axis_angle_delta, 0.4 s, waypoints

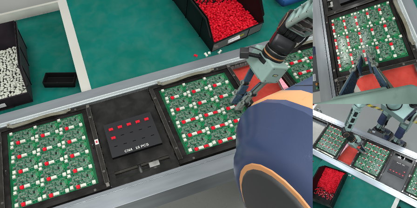R 523 87 59, -13 41 -91, 96 29 0, 18. Base. Camera -141 300 898, 62 4 -78, -1 -100 -6

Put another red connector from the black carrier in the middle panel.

position: -0.1 0.5 0.7; gripper: 2.2
